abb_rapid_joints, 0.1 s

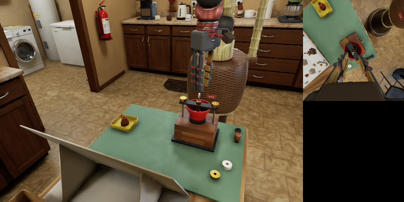R joints 1 13 25 83 0 59 120, 629 -5 1097, 0 0 -100, -86 51 0, 37. Torso joints 254. Camera 1267 78 1399, -79 -35 -51, -38 93 -5
MoveAbsJ [0.7,12.6,25.1,83.4,0.3,58.6,119.8], vmax, fine, tool0;
g_MoveTo 36.5;
Set_torso [254.5];

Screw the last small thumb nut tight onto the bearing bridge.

MoveAbsJ [4.8,13.2,25.9,83.7,0.2,57.1,112.7], vmax, fine, tool0;
